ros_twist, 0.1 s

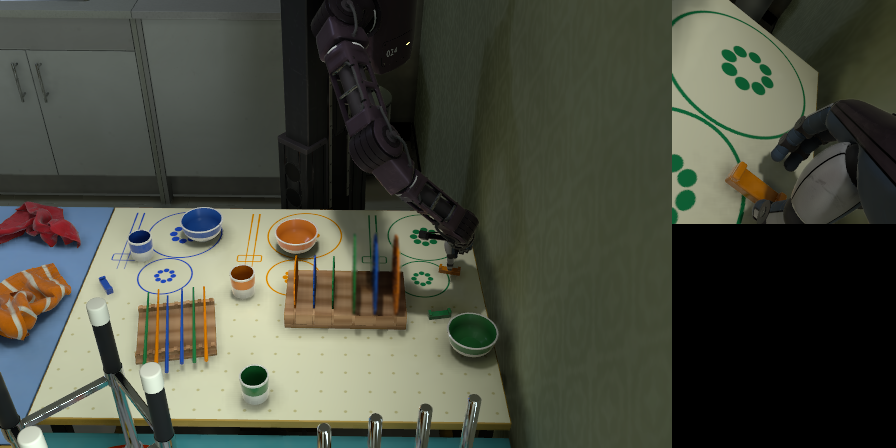R 399 -124 41, 0 -1 -100, -45 89 -1, 32, tips 13 17 104, 20 61 105, 5 62 105, -8 34 55, -18 32 50. Base. Camera 1053 -1333 1177, -51 61 -61, 76 65 1

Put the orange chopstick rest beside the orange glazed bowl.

twist: {linear: {x: 0.001, y: -0.002, z: -0.070}, angular: {x: 0.03, y: 0.02, z: -0.03}}
gripper: {position: 0.033}
thumb: {thumb_x: 0.000, thumb_y: 0.000, thumb_z: 0.000}
index: {index_x: 0.000, index_y: 0.000, index_z: 0.000}
middle: {middle_x: 0.000, middle_y: 0.000, middle_z: 0.000}
ring: {ring_x: 0.000, ring_y: 0.000, ring_z: 0.000}
little: {little_x: 0.000, little_y: 0.000, little_z: 0.000}
cmd_vel: {linear: {x: 0.000, y: 0.000}, angular: {z: 0.00}}
